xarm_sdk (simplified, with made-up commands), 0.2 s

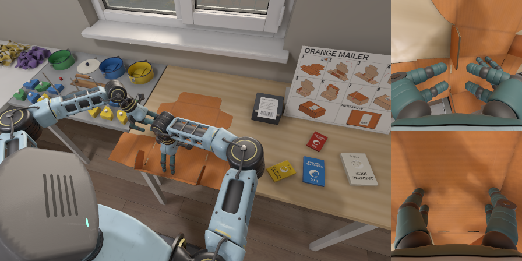R 443 25 15, 0 0 -100, -100 -1 0, 112, tips 19 -66 131, 19 65 131, -19 66 131, -19 -66 131. L 517 149 74, 3 -37 -93, 8 -92 37, 28, tips 19 22 109, 19 -23 109, -19 -22 109, -19 22 109. Base. Camera 59 -249 821, 54 23 -81, 30 -95 -7
right.set_servo_cartesian([443.2, 25.4, 15.5, 179.9, 0.2, -89.5])
right.set_gripper_position(850)
right.move_thumb(18.6, -66.1, 130.9)
right.move_index(18.6, 65.3, 131.3)
right.move_middle(-18.6, 65.7, 131.3)
right.move_ring(-18.6, -66.1, 131.5)
left.set_servo_cartesian([517.4, 148.6, 74.4, 158.2, 0.1, 5.1])
left.set_gripper_position(215)
left.move_thumb(18.6, 21.8, 109.1)
left.move_index(18.6, -22.6, 109.3)
left.move_middle(-18.6, -22.3, 108.9)
left.move_ring(-18.6, 22.4, 109.1)
base.move(0.0, 0.0, 0.0)

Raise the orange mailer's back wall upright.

right.set_servo_cartesian([442.6, 24.5, 5.1, 180.0, 0.2, -89.5])
right.move_thumb(18.6, -65.3, 131.7)
right.move_index(18.6, 66.3, 131.3)
right.move_middle(-18.6, 66.0, 131.2)
right.move_ring(-18.6, -65.4, 132.3)
left.set_servo_cartesian([552.2, 149.4, 62.5, 168.8, -1.9, 11.0])
left.set_gripper_position(191)
left.move_thumb(18.6, 20.0, 108.4)
left.move_index(18.6, -21.6, 109.4)
left.move_middle(-18.6, -21.3, 108.9)
left.move_ring(-18.6, 21.4, 109.1)
base.move(0.2, 0.0, 0.0)
